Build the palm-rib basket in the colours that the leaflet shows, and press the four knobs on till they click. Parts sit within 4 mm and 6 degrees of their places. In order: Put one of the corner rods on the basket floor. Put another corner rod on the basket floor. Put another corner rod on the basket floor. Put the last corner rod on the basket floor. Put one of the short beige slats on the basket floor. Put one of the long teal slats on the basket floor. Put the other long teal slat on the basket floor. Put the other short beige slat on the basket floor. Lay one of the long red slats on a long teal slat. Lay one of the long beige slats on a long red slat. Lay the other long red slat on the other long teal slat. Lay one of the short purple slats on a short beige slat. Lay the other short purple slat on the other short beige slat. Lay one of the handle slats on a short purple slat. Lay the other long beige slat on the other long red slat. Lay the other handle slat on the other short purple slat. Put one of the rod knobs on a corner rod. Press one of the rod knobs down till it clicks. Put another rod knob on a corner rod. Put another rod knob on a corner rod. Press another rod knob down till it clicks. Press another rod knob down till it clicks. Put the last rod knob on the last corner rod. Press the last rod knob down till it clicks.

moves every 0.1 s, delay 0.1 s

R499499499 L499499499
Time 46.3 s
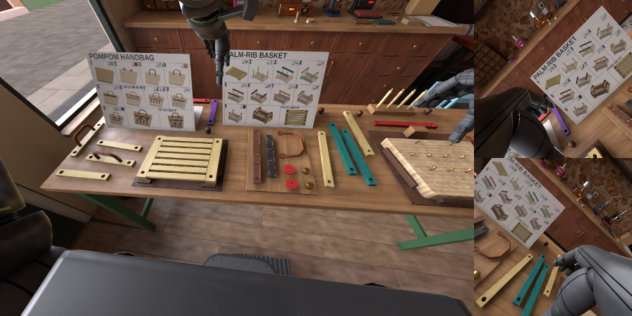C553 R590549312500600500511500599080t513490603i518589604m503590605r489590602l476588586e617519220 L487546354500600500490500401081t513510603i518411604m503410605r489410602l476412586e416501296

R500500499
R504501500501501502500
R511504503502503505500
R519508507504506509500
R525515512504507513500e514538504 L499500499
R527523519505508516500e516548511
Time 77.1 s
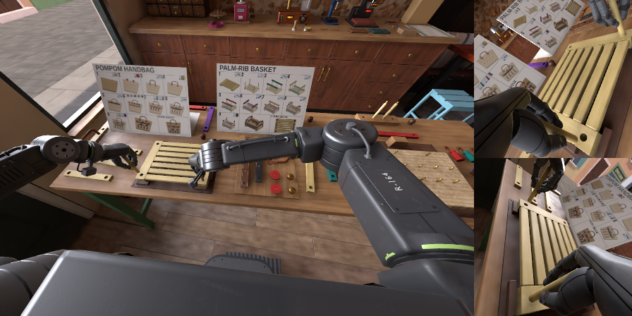C553 R463624328500600500428500569005t513529604i518548606m504545604r490541602l477542592e555566309 L401620335500600500443500418006t512472605i518452606m503455605r490459602l477458592e368558247

R500505499
R501506499
R501507499
R501507499
R501507498
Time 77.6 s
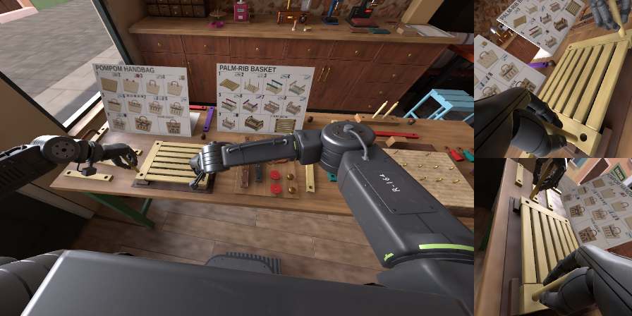C553 R463626328500600500428500570005t513529604i518548606m504545604r490541602l477542592e555567308 L401620335500600500443500418006t512472605i518452606m503455605r490459602l477458592e368558247

R501505498
hold
R501501499
hold
hold
hold
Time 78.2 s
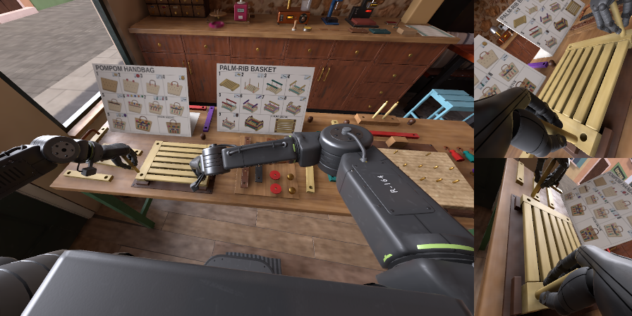C553 R463628327500600500428500570005t513529604i518548606m504545604r490541602l477542592e555568308 L401620335500600500443500418006t512472605i518452606m503455605r490459602l477458592e368558247

R500499499t501504499i499496499 L505499497
R500498499t500501500i500499500 L508499495
Rt500499500i500501500m500501500r500501500l500501500 L508499495
R501496499t500498500i500502500m500502500r500502500l500502500
R501488499t500498500i500502500m500503500r500503500l500503500 L503499498
R501477499t500497500i500503500m500504500r500504500l500504500
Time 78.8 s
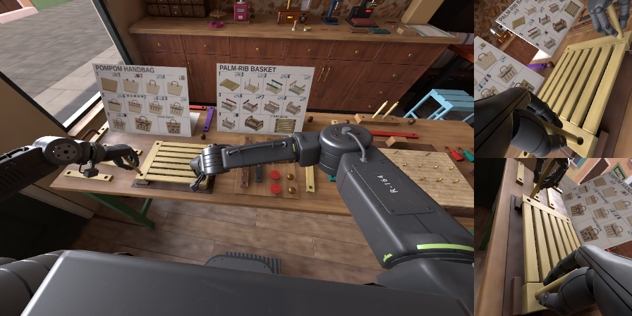C553 R463627327500600500428500570009t513527605i518550606m504547604r490542602l477544592e555568308 L402620334500600500443500418006t512472605i518452606m503455605r490459602l477458592e368558247

R501464499t500493500i500509500m500509501r500510500l499510500e502478504
R501455499t500488500i500513499m500514501r500517500l500519500e501470505
R501448499i500512499m500514501l500518500 Le500500502
R501445499
R501442499r500508500l500506499
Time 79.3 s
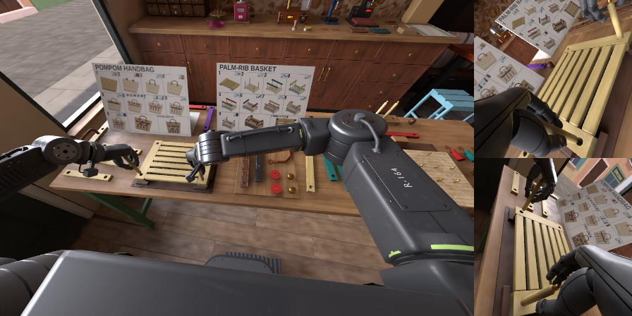C553 R463611327500600500428500570034t513516605i518563605m503562605r490559602l477563592e556556310 L403619334500600500443500418006t512472605i518452606m503455605r490459602l477458592e368558246

R501443499
R501451499
R501462498
R501477498
hold
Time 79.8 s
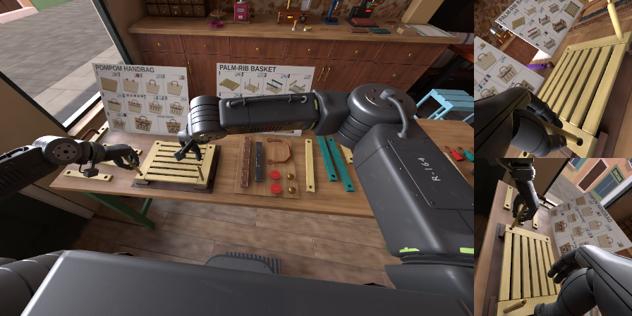C553 R463593328500600500428500570038t513514605i518564605m503564605r490565602l476567591e557547310 L403620334500600500443500418006t512472605i518452606m503455605r490459602l477458592e368558247

hold
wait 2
L501499498
L501500497
L501502497
L501504498
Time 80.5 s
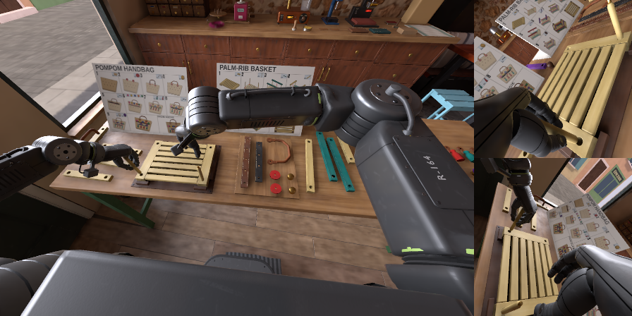C553 R463590327500600500428500570038t513514605i518564605m503564605r490565602l476567591e556546310 L403620334500600500443500418006t512472605i518452606m503455605r490459602l477458592e368558246

L501505498
L501505499e499494504
L501503499
L501502499
L501502499
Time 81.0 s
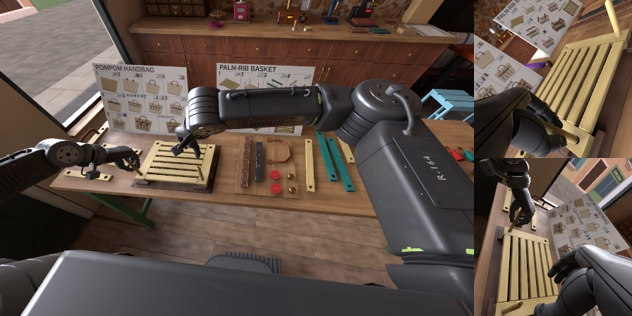C553 R463590327500600500428500570038t513514605i518564605m503564605r490565602l476567591e557546310 L403622334500600500443500418006t512472605i518452606m503455605r490459602l477458592e368557247

hold
L501502499
hold
L501502499
hold
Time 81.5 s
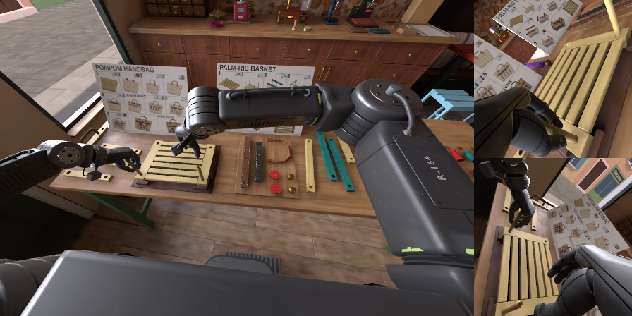C553 R463590327500600500428500570038t513514605i518564605m503564605r490565602l476567591e556546310 L403623334500600500443500418006t512472605i518452606m503455605r490459602l477458592e368557248

L501502499
L501502499
L501504499
L501505498
L501506498
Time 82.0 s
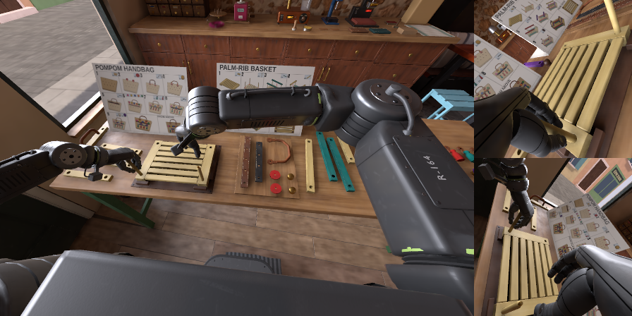C553 R463590327500600500428500570038t513514605i518564605m503564605r490565602l476567591e556546310 L403624334500600500443500418006t512472605i518452606m503455605r490459602l477458592e368557248

L501506498
L501506499
L501506499
L501505499
hold
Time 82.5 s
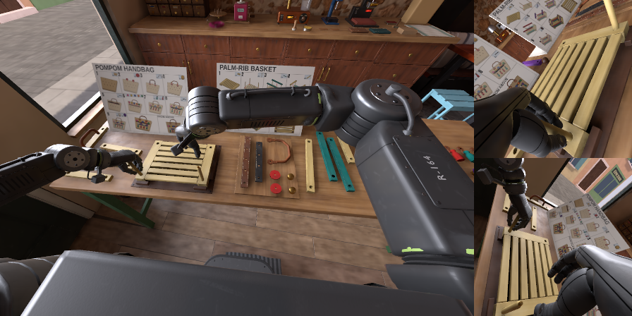C553 R463590327500600500428500570038t513514605i518564605m503564605r490565602l476567591e556546310 L403627334500600500443500418006t512472605i518452606m503455605r490459602l477458592e368556249

hold
L501499499
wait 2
R512499502500502500500 Lt500499500i500501500
R526498505500503500500 L501498499t500499500i500501500
R546497510500506500500 L501497499t500501500i500499500m500499500r500499500l500499500
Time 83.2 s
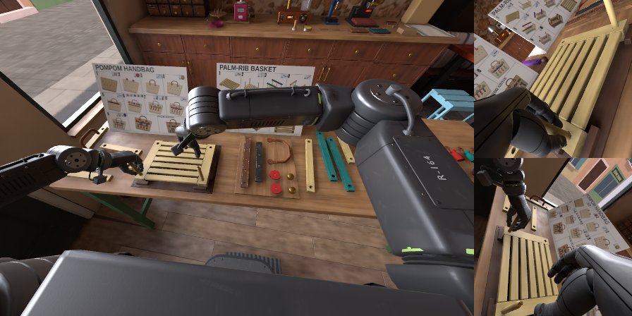C553 R465590328500600500429500570038t513514605i518564605m503564605r490565602l476567591e559546309 L403628333500600500443500418007t512473605i518452606m503455605r490459602l477458592e368556249

R562497514500509500500e554497488 L502495499t500502500i500499500m500498500r500498500l500498500
R574496517500512500500 L501486499t500503500i500498500m500497500r500497500l500497500e499497498
R581496518500514500500 L501474499t500503500i500497500m500496500r500496500l500496500e500498494
R584495518500516500500 L501460499t500506499i500493499m500490500r500490500l500489500
R586496518500517499500 L502450499t500510499i500488499m500487500r500481500l500485500
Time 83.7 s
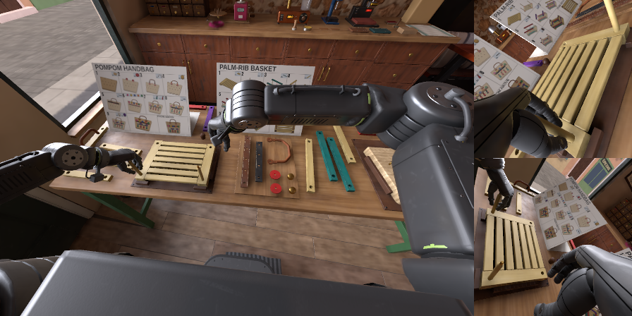C553 R491589334499600500439499580038t513514605i518564605m503564605r490565602l476567591e583545302 L403623333500600500443500418013t512476605i518449606m503452605r490456602l477455592e368556247

R586496519499518499500 L506443501500499500500t500511499i500487499m500486500r500484500l500483500
R587496519499519499500 L514443504t500507500m500490500r500490500l500489500
R586496520500519499500 L534452512499497500500m500494500r500493500l500491500
R586496519500519500500e544500457 L554465519499496500500
R586496519500519500500 L571478525500495500500
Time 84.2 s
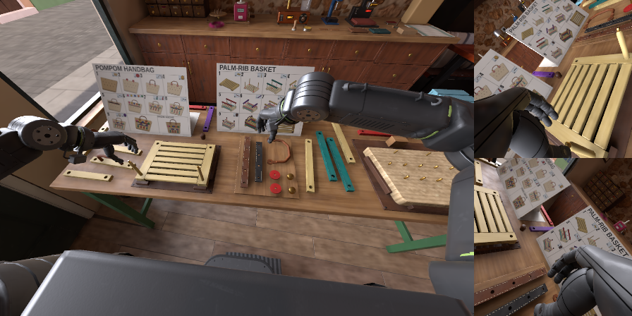C553 R525587342500600500461500592038t513514605i518564605m503564605r490565602l476567591e605546286 L409602336500600500445500416038t512486604i518435605m503436605r489437602l476435592e368554251

R587496519500518500500 L578487528500495500500
R587495519500517499500 L581493528500494500500
R585496519500516499500 L582495528500494499500e527481576
R582498518500515499500 L582495528501493499500e535479576
R574502516500513499500 L582495529501493499500
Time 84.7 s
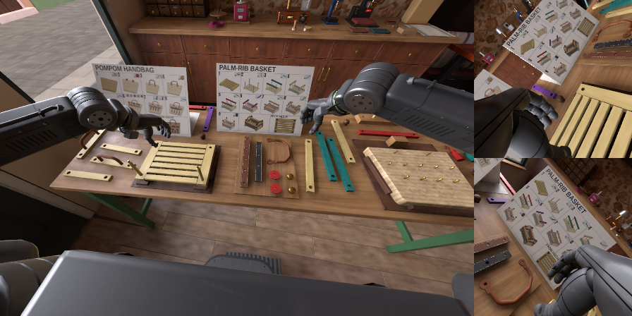C553 R560586350499600500485500599038t513514605i518564605m503564605r490565602l476567591e616547270 L440597347499600499452499412039t512486605i518435605m503435605r489435602l477433592e375547279

R557508512500510499500 L582495529501493500500
R538513508 L582495529501493500500
R520512503 L582495528501493499500e566488562
R509507501501502500500 L581496528501493499500e571490555
L581495528501493499500e576492548
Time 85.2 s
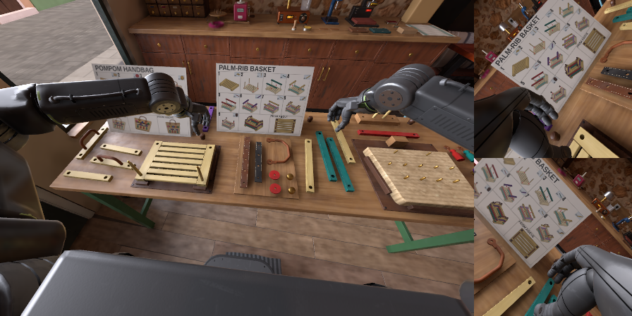C553 R579590354500600499496501600038t513514605i518564605m503564605r490565602l476567591e618549265 L473595359499600499461499408039t512486605i518435605m503435605r489435602l477433592e399541306

L581495528501493500500e580496541
L581495529501493500500e584500534
L580496529501494500500e586502526
L576498527501495499500e584505518
L569502524501495499500
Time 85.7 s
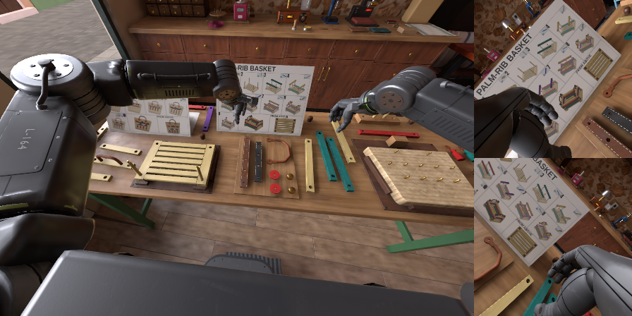C553 R579590354500600500497500600038t513514605i518564605m503564605r490565602l476567591e618549265 L506593371499600498470498405038t512486605i518435605m503435605r489435602l477433592e433540320

L552508518
L534514512
L517512507502499499500
hold
hold
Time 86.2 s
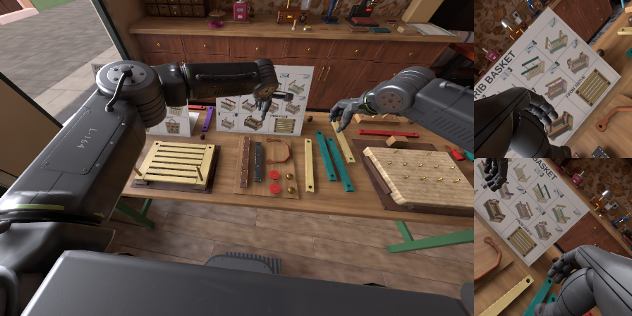C553 R579590354500600500497500600038t513514605i518564605m503564605r490565602l476567591e618549265 L523597377500600499474499403039t512486605i518435605m503435605r489435602l477433592e449544321

hold
hold
hold
hold
R497499499 L497500499
R496499499 L496500499
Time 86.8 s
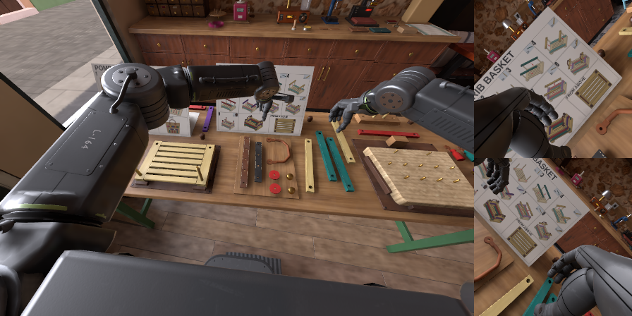C553 R579590354500600500497500600038t513514605i518564605m503564605r490565602l476567591e618549265 L524598378500600500474500403039t512486605i518435605m503435605r489435602l477433592e449544321

hold
hold
hold
hold
B501498500
B502494500
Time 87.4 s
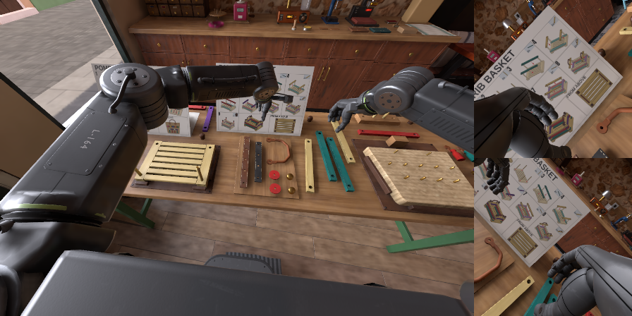C553 R578590354500600500497500600038t513514605i518564605m503564605r490565602l476567591e618549266 L523598378500600500474500403039t512486605i518435605m503435605r489435602l477433592e449544321

B505488500
B507481500
B510475500
B512469501
L500499499 B514463501
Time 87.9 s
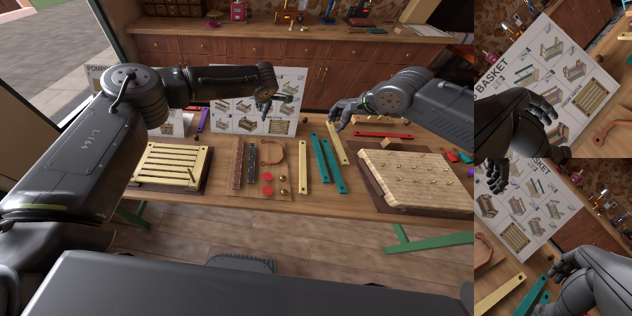C553 R578590355500600500497500600038t513514605i518564605m503564605r490565602l476567591e618549266 L523598378500600500474500403039t512486605i518435605m503435605r489435602l477433592e450544321

B516458501
B518453500
B519448500
B521444500
B523441501
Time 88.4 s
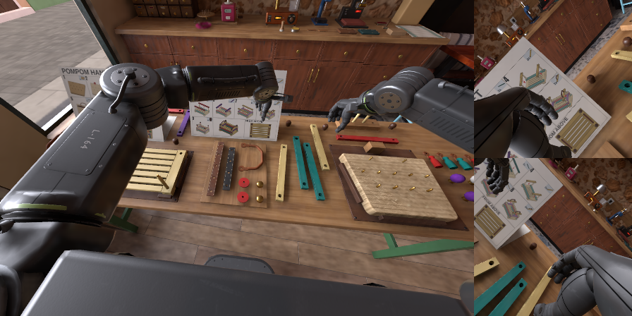C553 R578590354500600500497500600038t513514605i518564605m503564605r490565602l476567591e618549266 L523598378500600500474500403039t512486605i518435605m503435605r489435602l477433592e449544321

B524438501
B525436501
B525434501
B526432501
B526432501
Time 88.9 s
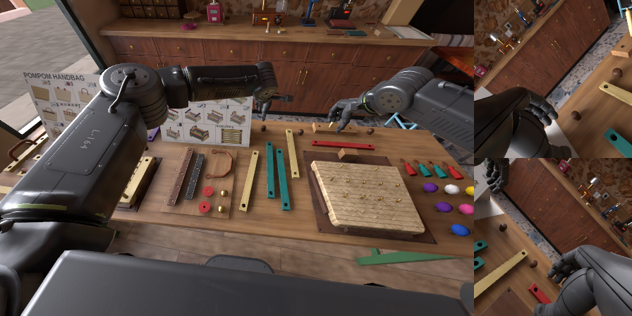C553 R578590354500600500497500600038t513514605i518564605m503564605r490565602l476567591e618549266 L523598378500600500474500403039t512486605i518435605m503435605r489435602l477433592e449544321

B526432500
B526432500
B526433501
B525436501
B524438501
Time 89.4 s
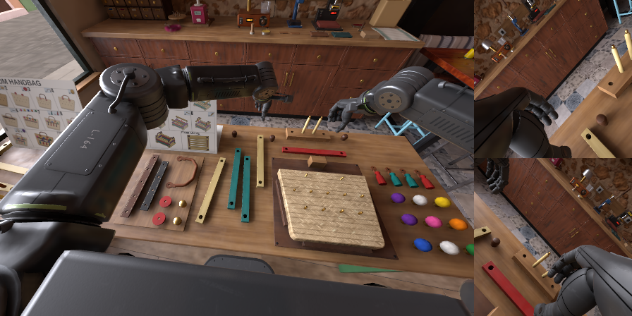C553 R578590354499600500497500600038t513514605i518564605m503564605r490565602l476567591e614549265 L523598378500600500474500403039t512486605i518435605m503435605r489435602l477433592e445544320

B522441500
B521444501
B520448501
B518452501
B516458500
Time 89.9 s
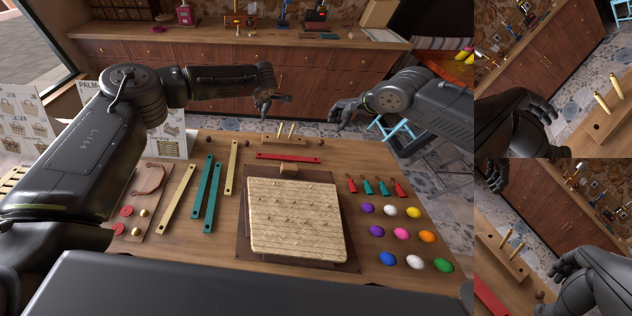C553 R578590354499600500497500600038t513514605i518564605m503564605r490565602l476567591e617549266 L522598378500600500474500403039t512486605i518435605m503435605r489435602l477433592e448544321

B514463500
L498499498500500500500 B512468500
B510474500
B508481500
B505487500
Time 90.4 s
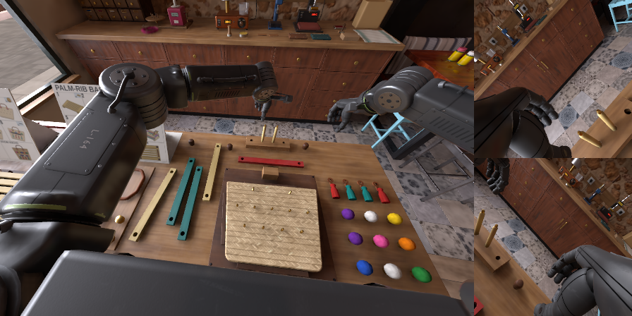C553 R578590354499600500497500600038t513514605i518564605m503564605r490565602l476567591e617549266 L522598378500600500474500403039t512486605i518435605m503435605r489435602l477433592e448544321

L497499499 B503493501
hold
hold
hold
hold
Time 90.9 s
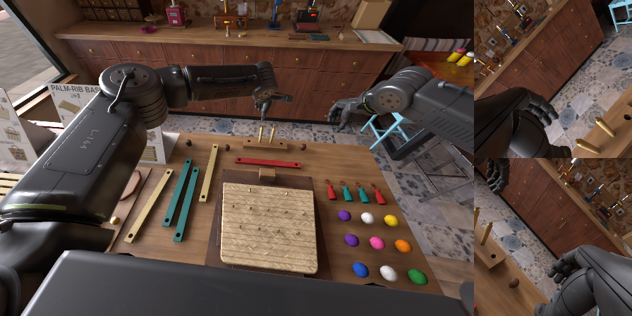C553 R578590354500600500497500600038t513514605i518564605m503564605r490565602l476567591e618549266 L523598378500600500474500403039t512486605i518435605m503435605r489435602l477433592e449544321

L500501499
L499507499
L498514499
L497519499
L498519500
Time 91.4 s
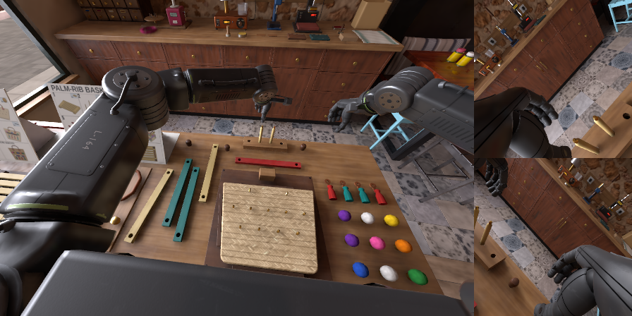C553 R578590354500600500497500600038t513514605i518564605m503564605r490565602l476567591e618549266 L523601378500600500474500403039t512486605i518435605m503435605r489435602l477433592e449546321

L498513500
L499507499
hold
hold
hold
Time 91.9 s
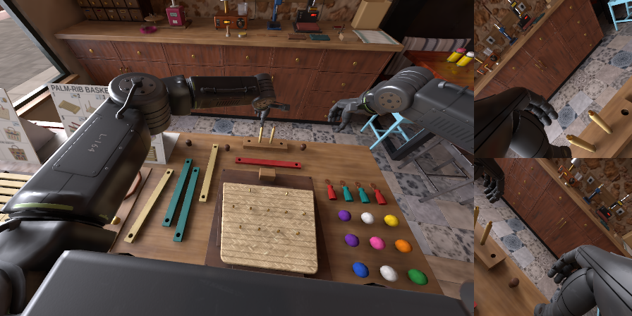C553 R578590354500600500497500600038t513514605i518564605m503564605r490565602l476567591e618549266 L523605378500600500474500403039t512486605i518435605m503435605r489435602l477433592e449548321

L498505499501501500500t501496500i500502500m500503500r500503500l500501499
L498510499t501494500i500504500m500505500r500505500l500503499
L498517498i500504500m500505500r500505500l500503500
L498520498i500504500m500504500r500504500l500505500
L498527498t500497500i500501500m500501500
L498532499t500494499i500503500m500501500e505518499
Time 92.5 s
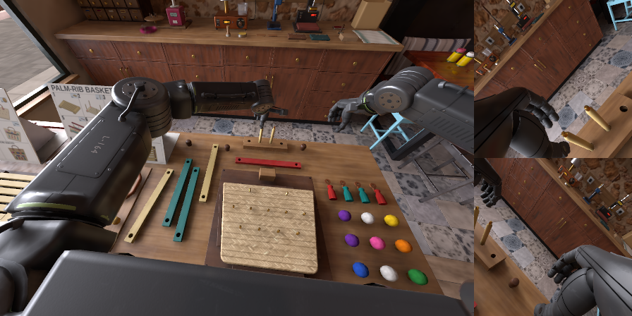C553 R578590354500600500497500600038t513514605i518564605m503564605r490565602l476567591e618549266 L522610378500600500473500404028t513481605i518439605m503440605r490440602l476437592e449551321

L499536499t499500500i500499500e509520499
L499536499t500501500i500501500e509518498
L499531499
L499526498
L499518498i500501500
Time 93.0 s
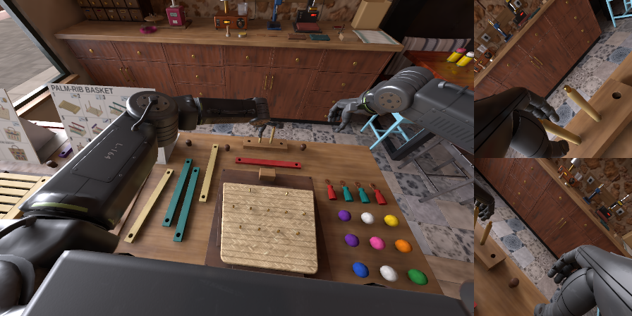C553 R578590354500600500497500600038t513514605i518564605m503564605r490565602l476567591e618549266 L522625378500600500473500404026t513480604i518441605m503441605r490441602l477439592e452559320

L499512498
L498506499
hold
hold
hold
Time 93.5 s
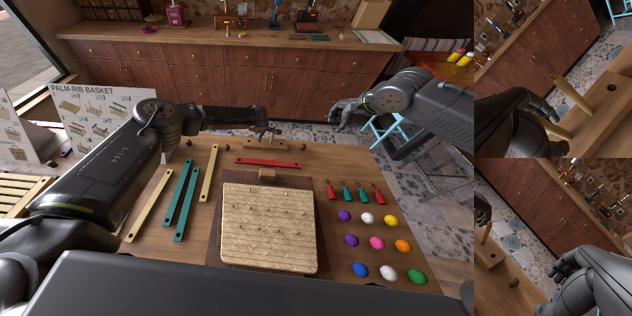C553 R578590354500600500497500600038t513514605i518564605m503564605r490565602l476567591e618549266 L522629378500600500473500404026t513480604i518441605m503441605r490441602l477439592e452561320

L499499499t500498500i500502500m500503500r500504500l500503500
Lt500495500i500504500m500505500r500506500l500505500
Lm500505500l500505500
Lt500496500i500504500m500505500r500506500l500505500
Lt500496500i500504500m500505500r500506500l500505500
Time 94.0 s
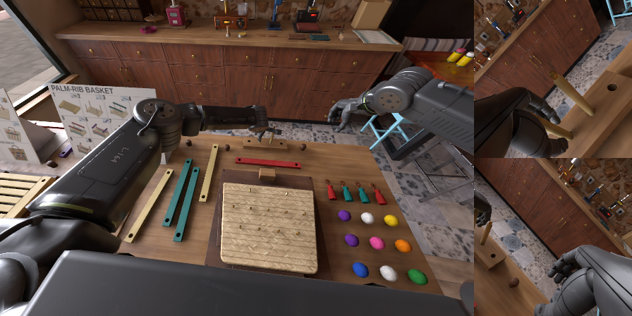C553 R578590354500600500497500600038t513514605i518564605m503564605r490565602l476567591e618549266 L522629378500600500473500404017t513475604i518445605m503447605r490447603l476445592e452561320

Lt500496500i500504500m500505500l501505500
Lt500496500i500504500m500504500l501504500
Lt500496500i500504500m500503500
Lt500497499i500501499l500501500
Lt500494498i500503499m500501499r500504500l500504500
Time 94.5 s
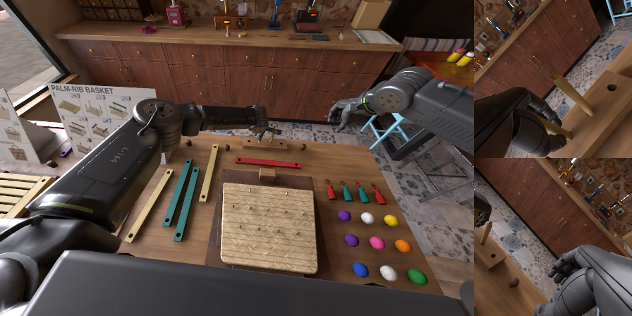C553 R578590354500600500497500600038t513514605i518564605m503564605r490565602l476567591e618549266 L522629378500600500473500404008t513471605i518450605m503452605r490452602l477450592e452561320

Lt500496498i500501499
Lt500496499i500503499m500501499r500504500l500504500
Lm500501500
hold
Lt501496499
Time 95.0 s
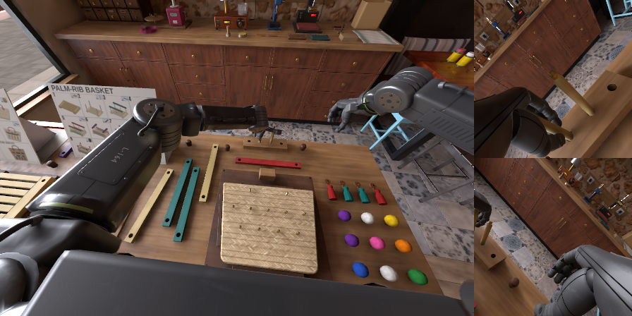C553 R578590354500600500497500600038t513514605i518564605m503564605r490565602l476567591e618549266 L522629378500600500473500404006t512470604i518450605m503453605r490456603l477455592e452561320

hold
Li499503500
L499494499
L499483499
R492499502 L495471498
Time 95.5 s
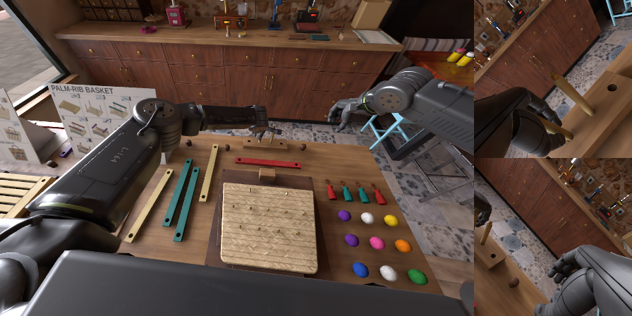C553 R578590354500600500497500600038t513514605i518564605m503564605r490565602l476567591e618549266 L522627378500600500473500404006t512470604i517449606m503454605r490456603l477455592e452560320

R481500508 L487461495t502496499i500504499m500501500l500501500
R464501516e492500516 L471457490e464471503
R446502526 L451457485t502495499e445469500
R432504533 L434461480t501494499i500505499r500501500e430469494
R423507538500500499500 L423466476i500505498e421473486
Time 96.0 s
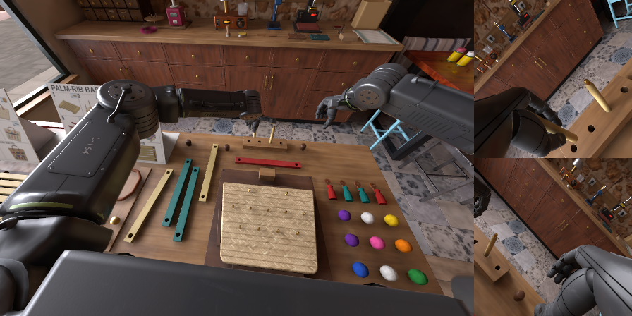C553 R564591362499600500497500600038t513514605i518564605m503564605r490565602l476567591e610549278 L509611374500600501473501404005t513470604i518450606m503454605r490457603l477456592e435549321

R422515538 L420472475m500501499
R427524535 L423476474t501494498r500501500l500501500
R442531527 L435485477498500500500t501495499m500501500
R461533517 L451497483t501494498
R480528509 L470505489i499506498m500501500
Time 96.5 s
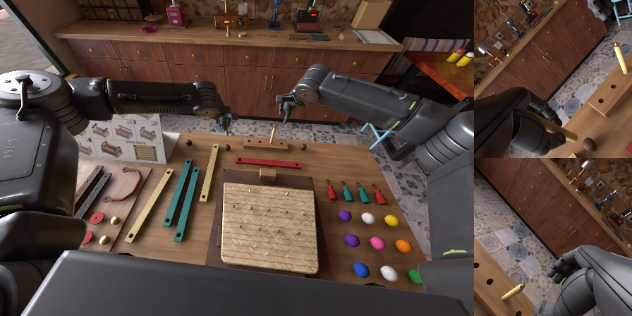C553 R538600375500600499496501600038t513514605i518565605m503564605r490565602l476567591e592553297 L482603366501600501473501404005t513470605i518450605m503455605r490458603l477457592e408544311

R492517503 L485506494
R498508500 Li499505499
L499501498
hold
hold
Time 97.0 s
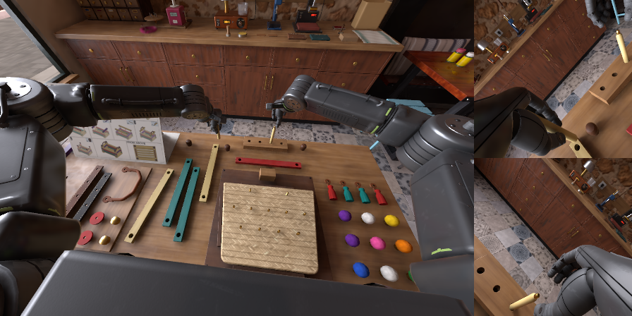C553 R536605376500600500496500600038t513514605i518565605m503564605r490565602l476567591e589555298 L478605364500600500473500404004t513469604i518450606m503455605r490458603l477457592e404544310

Lt501496499i500504499
hold
R501500499 L501499499
R502500499 L502499499t501497499
Lm500500501
hold
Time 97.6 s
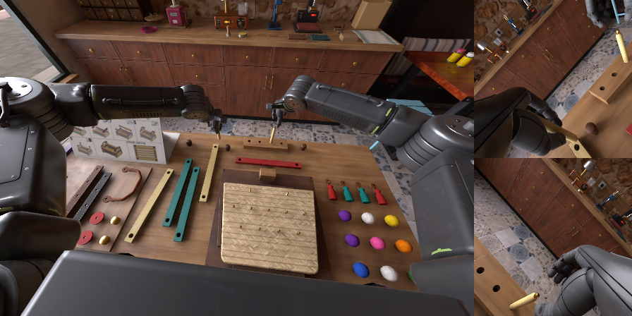C553 R536605377500600500496500600038t513514605i518565605m503564605r490565602l476567591e590555298 L478605364500600500473500404005t513470605i518450606m503455605r490458603l477457592e404544310

Lt501497499i500503499m500499500
Lt500498500
hold
R500500499t500505500i500498500m500497500r500497500l500496500 Lt500496499i499504499
R500504499t500506500i500496500m500495500r500495500l500494500 Lt501495498m500501500
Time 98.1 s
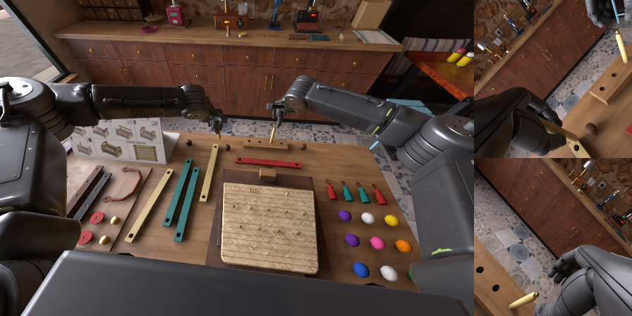C553 R536605377500600500497500600037t513514605i518564605m503564605r490565602l476566591e590555298 L478605364500600500473500404006t513471605i518450606m503454605r490458603l477457592e404544310

R500510498i500496500m500495500r500495500 Lt501496499i499503499
R500516498i500496500r500496500 Li500503499
R500521498t500505499i500499500m500499500 Lt501496499i500504499
R500527499t500501500i500499500m500499500 Li500503499
R500533499t500503499 Lt501496499
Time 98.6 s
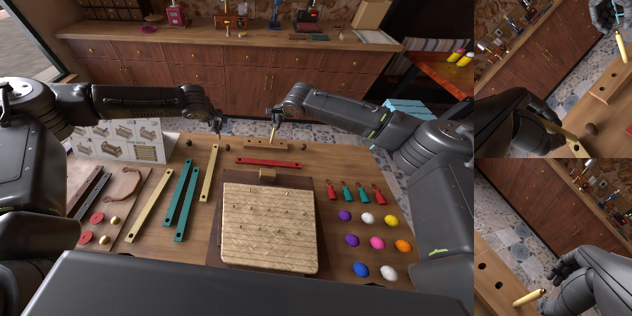C553 R536612376500600500497500600025t513522604i518560605m504559605r490559602l476561591e589559298 L478605364500600500473500404005t513470605i518450606m503455605r490458603l477457592e404544310

R500536499t500498500i500499500e494516501 Lt501497499m500499500
R500536498 Li500502499
R500531499
R500526498 Lt501496499i500504499m500501500
R500518499 Lt501495499
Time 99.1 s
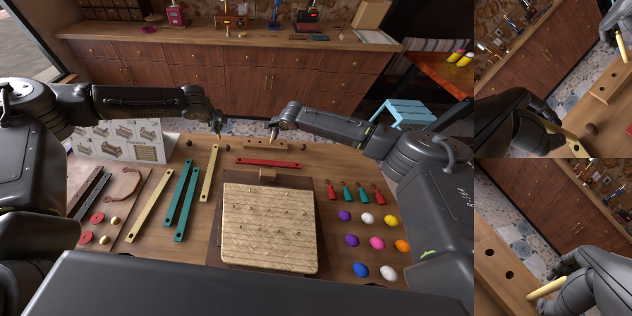C553 R536626376500600500496500600026t513520604i518559605m504558605r490559602l476561591e587565298 L478605364500600500473500404006t513470604i518450606m503454605r490458603l477457592e404545310

R500512498
R500506499
hold
hold
Lt501497499
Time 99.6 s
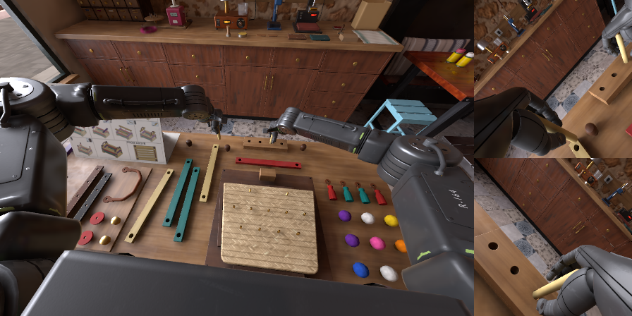C553 R536629376500600500496500600026t513520604i518559605m504558605r490559602l476561591e587567298 L478605364500600500473500404005t513470605i518450606m503455605r490458603l477457592e404545310

Li499503499
Lt501498499
Rt500504500i500496500m500495500r500494500l501494500
Li500502499m500499500
Ri500496500m500495500r500494500 Lt500495499i500504499m501500500
Rt500504500i500496500m500495500r500494500l500496500 Lt500494499
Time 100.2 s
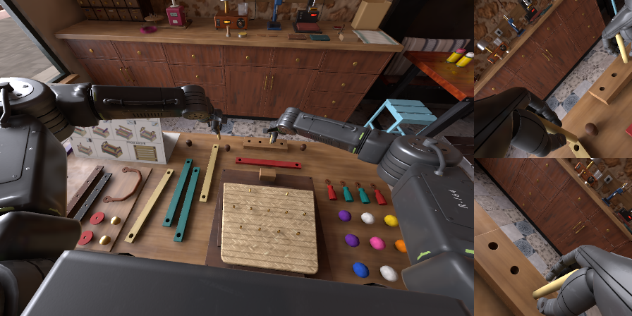C553 R536629376500600500496500600019t513523604i518556605m504554605r490554603l477556591e587567298 L478605364500600500473500404006t513471604i517450606m503455605r490458603l477457592e404545310

Ri500496500m500495500r500495500l500496500 Lm500501500
Rt500503500i500496500m500495500l500496500 Lt501495499
Rt500504500i500496500l500496500
Ri500496500 Lt501496499
Rt500504500 Lt501497499i500503499
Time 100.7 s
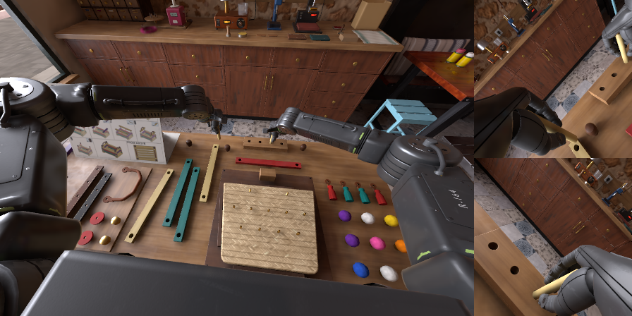C553 R536629376500600500496500600010t513527604i518551605m504548605r490549602l477551591e587567298 L478605364500600500473500404005t513470605i518450606m503455605r490458603l477457592e404545310

Rt500501500i500499500r500496500l500496500
Rt500504499i499499499m500499499r500495500 Lt501498499m500500499
Rt500503499
Rt500504499i500497499m500497500r500496499l500497500 Li500502499m500499500
Ri500496499m500498500 Lt500496499i500503499m500500501
